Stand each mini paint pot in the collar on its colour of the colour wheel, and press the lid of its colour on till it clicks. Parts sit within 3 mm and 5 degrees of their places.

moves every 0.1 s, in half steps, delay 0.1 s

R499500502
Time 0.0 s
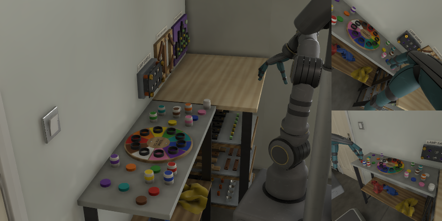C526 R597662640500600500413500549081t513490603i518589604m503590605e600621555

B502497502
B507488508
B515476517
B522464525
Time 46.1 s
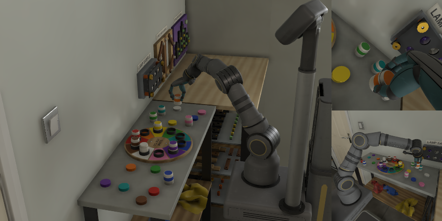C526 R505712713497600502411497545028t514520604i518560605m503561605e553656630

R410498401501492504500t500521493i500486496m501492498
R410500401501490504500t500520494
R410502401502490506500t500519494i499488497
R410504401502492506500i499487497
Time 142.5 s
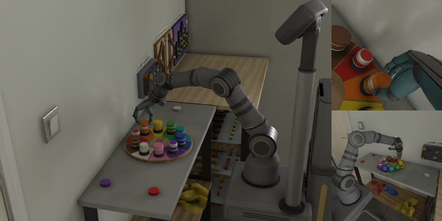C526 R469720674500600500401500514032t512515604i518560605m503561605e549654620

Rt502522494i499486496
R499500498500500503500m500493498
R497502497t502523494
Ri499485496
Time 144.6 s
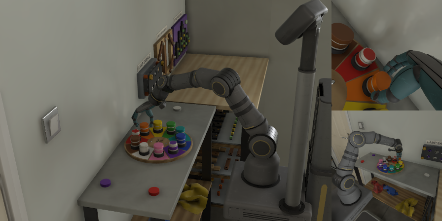C526 R468722673499600500401499514048t512508604i517569605m504569605e549654620

R501478502t500513500i500489500m500489500
R501492502i500488500m500488500
R500500503499500498500t500511500i500488500m500488500
R500504503t500508500i500495500m500495500
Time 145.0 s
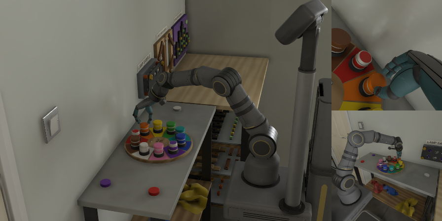C526 R469719674499600500401499514027t512519604i517558605m504559605e549654619

Rt500503500i500495500m500495500
R500506500t500503500
R500506500t501503499i500497499m500498500
R500512500t501512496i500491497m500496498
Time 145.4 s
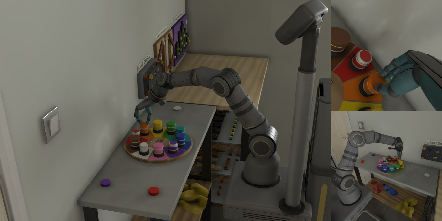C526 R469720674500600500401500514016t512525605i517552605m504553605e549654620

R500520500t500502500i500499500m500499500
R500528500t501506498i500497499m500498499
R500536500t501509497i500495498m500498499
R500540500t501511496i500494498m500497499
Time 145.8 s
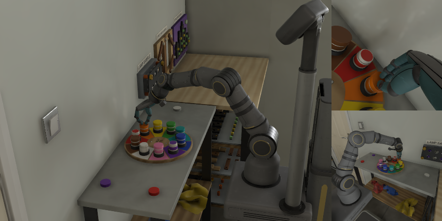C526 R469721674499600500401499515005t513531602i517548604m504550604e549654620

R498538501500500497500t501508498i500495499m500498500
Rt501508498m500498500
Rt500505499
Rt500503500i500500501m500500501
Rt500501500i500502501m500501501
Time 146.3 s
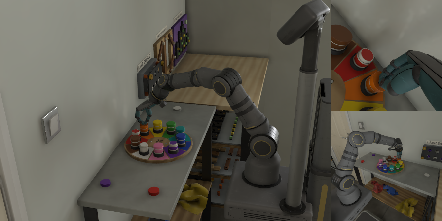C526 R469721674498600500401498515000t514535601i517543602m504547603e549654620

R498524501t500500501i500503501m500502501
R498502501t499495502i500507502m500505502
R502484509500502497500t499488503i500512503m500509502
R511470522500504500500t499480503i500519503m500514502
R527466545500508500500t499476502i500524501m500519501
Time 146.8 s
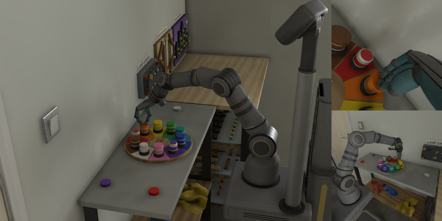C526 R469720674500600500401500515010t513529603i517551604m504553604e549654620

R543474571500512500500t500480501i500519500m500517501
R554486593500514500500i500511500
R559494607500516500500
R563498611500518500500t500498500
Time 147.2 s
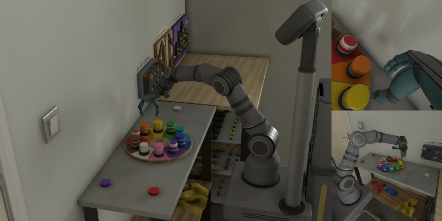C526 R476716687500600500402500522051t513508604i517572605m504571605e550654623

R565498613500518500500e493524545
R566500611500518500500
R563500611500518500500
R563502611502520499500
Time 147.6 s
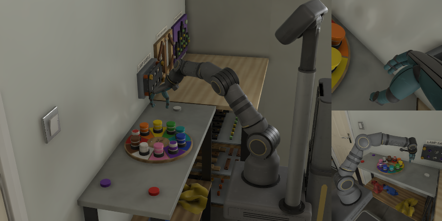C526 R488715707500600500405500532053t513506604i517572605m504572605e550658631

R563504611502520499500
R564512608502518499500
R561522605501516502500
R551532590501514502500
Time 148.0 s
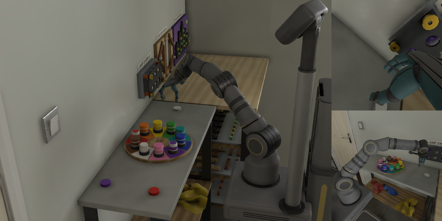C526 R499716726500600500410500543053t513506604i517572605m504572605e550666643

R539544569501512502500
R524546542500508500500
R512540521
R504526507
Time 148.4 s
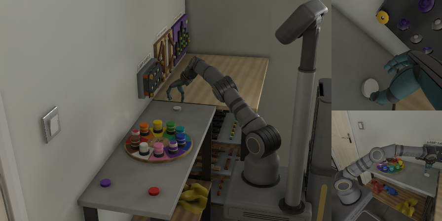C526 R506724738500600500413500549053t513506604i517572605m504572605e553675652

hold
R499504498
hold
hold
hold
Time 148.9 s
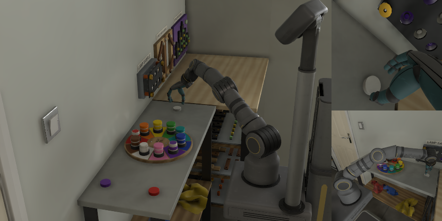C526 R506726738500600500413500549053t513506604i517572605m504572605e553676653

hold
hold
R500500497
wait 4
R500518500
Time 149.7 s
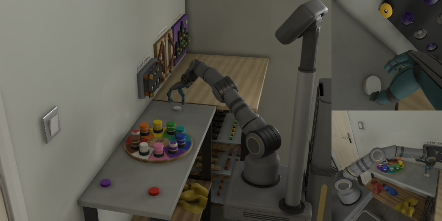C526 R506726738500600500413500549053t513506604i517572605m504572605e553676653

R501536502
R500546500
R500542500
R500528500
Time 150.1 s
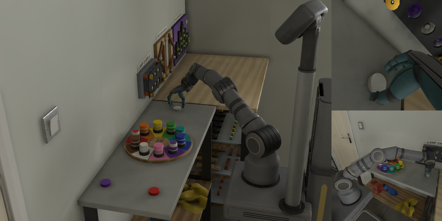C526 R506732738500600500413500549053t513506604i517572605m504572605e552677653

R500516500t500503500i500497500m500497500
R500506500t500509500i500491500m500492500
R500504500t500512500i500488500m500488500
Rt500511500i500489500m500488500
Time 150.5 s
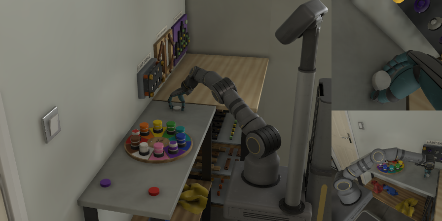C526 R506735738500600500413500549044t513511605i517567605m504568605e552677653

R500500500t501510499i500494499m500497499
R499488498t502525493i500486496m500494497
R499470498t504538484i499477492m500489495
R497444490500498500500t504539483i499475492m500487496
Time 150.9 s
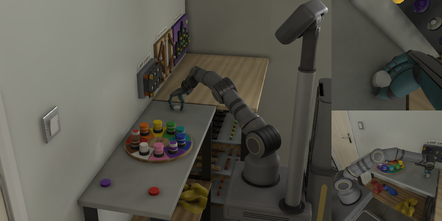C526 R506734738500600500413500549032t513517604i518562605m504563605e552677653

R491428476500496500500t503533487i499477493
R481424446500490500500t502527490i500480494m501488497e493450457
R472432419500484500500t502525492i500480495
R463450396500478500500t501523493i500483496m501490498
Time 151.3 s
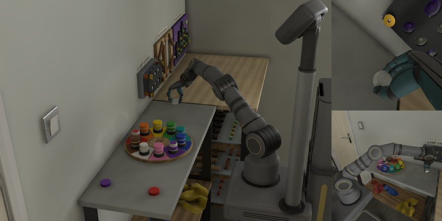C526 R504722732500600500411500546032t513518604i517562605m503563605e552672650

R460468385500476500500t501525492i500483495
R458486379500476500500t502526491i500482495
R459494378499476498500t502527491m500489497
R458498377499476498500
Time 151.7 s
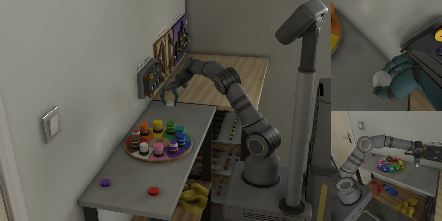C526 R497717712499600501406499533032t512518604i518561605m504563605e552660636

R458500377499474498500t502526492
R456500378500474500500
R457500379500474500500
R457500379499476498500
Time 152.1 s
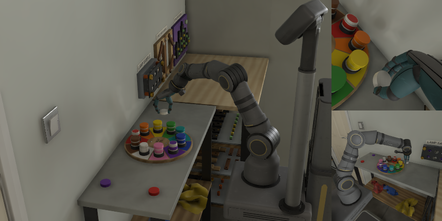C526 R490717691500600501402499518032t512518604i519561605m503563605e556652625

R459500378497476500500t503525492i499483495m501490497
R459500378497476500500
R456498378498474501500
R457498379500474500500
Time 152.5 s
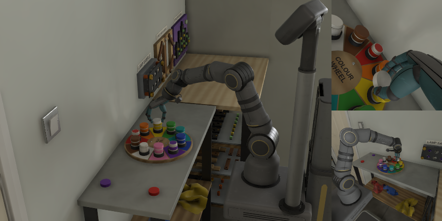C526 R482717669500600500400500503032t512518604i519561605m504563605e560648618

R457500379500476500500
R459502381500476500500
R461504387499478498500
R465504402500480500500
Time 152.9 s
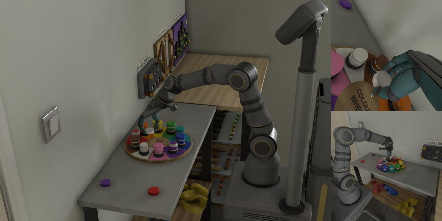C526 R475717647500600501401500488032t512517604i519561605m504563605e563646613

R472508419500484500500
R482512447498488501500
R489514471
R494512489
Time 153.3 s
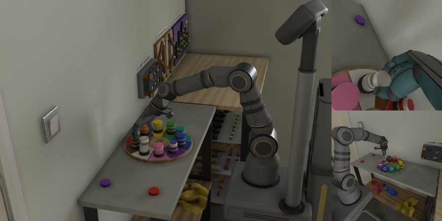C526 R470719634500600501402500479032t512517604i519561605m504563605e562646610

R497506497
hold
hold
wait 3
R500500503t504526492i498483495
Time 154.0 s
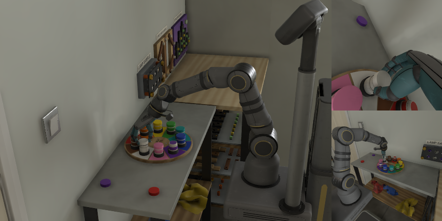C526 R470720633499600500402499479032t512517604i519561605m504563605e562646610

hold
hold
Rt502523493i499485496m500491497
Rt501519495i499488497m500493498
